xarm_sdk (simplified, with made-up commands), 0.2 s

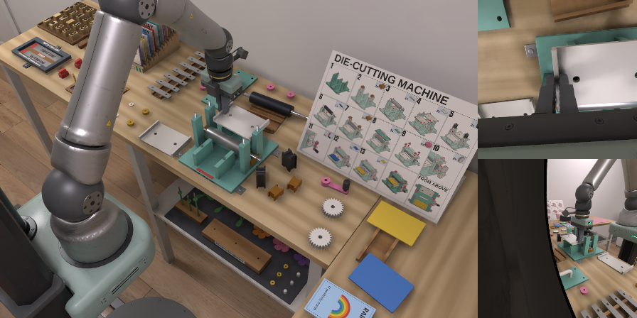R 550 59 99, 0 1 -100, 0 -100 -1, 5. Camera -168 -634 981, 50 45 -74, 63 -78 -5
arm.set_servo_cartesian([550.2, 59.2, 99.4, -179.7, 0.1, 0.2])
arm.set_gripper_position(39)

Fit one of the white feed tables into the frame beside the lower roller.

arm.set_servo_cartesian([549.8, 59.5, 96.2, -179.7, 0.0, 0.2])
arm.set_gripper_position(3)
